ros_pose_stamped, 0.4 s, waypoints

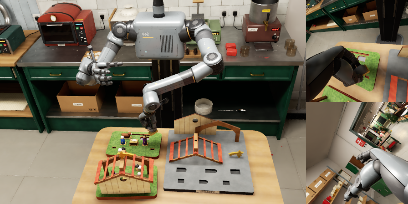R 614 -105 603, 12 98 17, 98 -15 13, 96, tips 17 -13 122, 29 106 123, 6 107 125, -18 107 121. L 483 0 160, 16 23 -96, 62 73 28, 22, tips 16 -27 124, 25 -65 125, 6 -65 125, -13 -42 56. Base. Camera 1660 284 1251, -78 -18 -60, -17 98 -7
right_pose: {position: {x: 0.6142, y: -0.1053, z: 0.6028}, orientation: {x: -0.455, y: -0.456, z: -0.605, w: 0.467}}
right_gripper: {position: 0.0960}
right_thumb: {thumb_x: 0.0168, thumb_y: -0.0127, thumb_z: 0.1219}
right_index: {index_x: 0.0291, index_y: 0.1060, index_z: 0.1235}
right_middle: {middle_x: 0.0056, middle_y: 0.1070, middle_z: 0.1246}
right_ring: {ring_x: -0.0180, ring_y: 0.1068, ring_z: 0.1211}
left_pose: {position: {x: 0.4828, y: 0.0000, z: 0.1605}, orientation: {x: 0.338, y: 0.931, z: 0.137, w: 0.036}}
left_gripper: {position: 0.0217}
left_thumb: {thumb_x: 0.0162, thumb_y: -0.0272, thumb_z: 0.1236}
left_index: {index_x: 0.0252, index_y: -0.0653, index_z: 0.1250}
left_middle: {middle_x: 0.0056, middle_y: -0.0655, middle_z: 0.1247}
left_ring: {ring_x: -0.0135, ring_y: -0.0420, ring_z: 0.0565}
base: {forward: 0.0000, left: 0.0000, turn_left: 0.000}

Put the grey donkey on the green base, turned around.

right_pose: {position: {x: 0.6141, y: -0.1054, z: 0.6027}, orientation: {x: -0.455, y: -0.456, z: -0.605, w: 0.467}}
left_pose: {position: {x: 0.4518, y: -0.0339, z: 0.1615}, orientation: {x: 0.539, y: 0.832, z: 0.113, w: 0.064}}
left_gripper: {position: 0.0074}
left_thumb: {thumb_x: 0.0176, thumb_y: -0.0412, thumb_z: 0.1197}
left_index: {index_x: 0.0242, index_y: -0.0570, index_z: 0.1228}
left_middle: {middle_x: 0.0056, middle_y: -0.0581, middle_z: 0.1219}
left_ring: {ring_x: -0.0133, ring_y: -0.0420, ring_z: 0.0564}
